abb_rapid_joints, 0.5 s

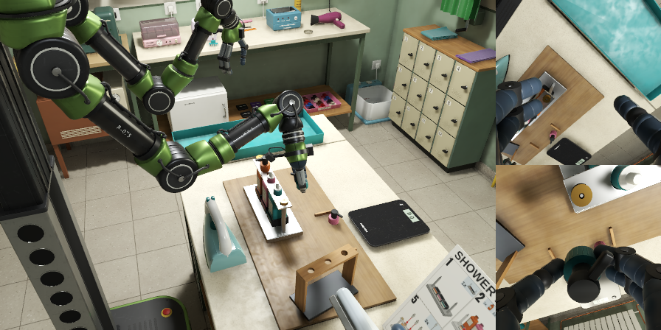R joints -13 25 84 -40 -113 -74, 627 -170 241, 19 2 -98, 24 97 6, 32, tips 0 -20 146, 12 23 147, -12 34 146. L joints 2 26 121 -24 -111 -159, 556 278 433, 0 0 -100, 79 62 0, 69, tips 0 44 146, 12 -43 147, -12 -43 147. Torso joints 832. Base. Camera 236 -1040 1006, 21 78 -59, 96 -28 -3
T_ROB_R: MoveAbsJ [-12.5,25.1,83.7,-40.0,-112.8,-73.9], vmax, fine, tool0;
T_ROB_R: g_MoveTo 31.6;
T_ROB_R: Set_thumb [0.0,-20.3,145.7];
T_ROB_R: Set_index [11.5,23.1,146.6];
T_ROB_R: Set_middle [-11.5,33.7,146.4];
T_ROB_L: MoveAbsJ [1.8,25.6,121.2,-24.0,-110.7,-159.3], vmax, fine, tool0;
T_ROB_L: g_MoveTo 69.5;
T_ROB_L: Set_thumb [0.0,43.8,145.8];
T_ROB_L: Set_index [11.5,-42.9,146.8];
T_ROB_L: Set_middle [-11.5,-42.7,146.7];
Set_torso [832.4];
Set_base [0.0,0.0,0.0];

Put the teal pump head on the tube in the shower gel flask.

T_ROB_R: MoveAbsJ [-17.4,23.7,84.7,-41.2,-102.2,-104.0], vmax, fine, tool0;
T_ROB_R: g_MoveTo 16.8;
T_ROB_R: Set_thumb [0.0,-16.2,144.6];
T_ROB_R: Set_index [11.5,17.1,145.3];
T_ROB_R: Set_middle [-11.5,33.4,146.2];
T_ROB_L: MoveAbsJ [1.8,25.5,121.4,-24.0,-110.8,-159.4], vmax, fine, tool0;
T_ROB_L: g_MoveTo 70.1;
T_ROB_L: Set_thumb [0.0,44.0,145.8];
T_ROB_L: Set_index [11.5,-43.2,146.8];
T_ROB_L: Set_middle [-11.5,-42.5,146.3];
Set_base [0.0,-0.1,0.0];
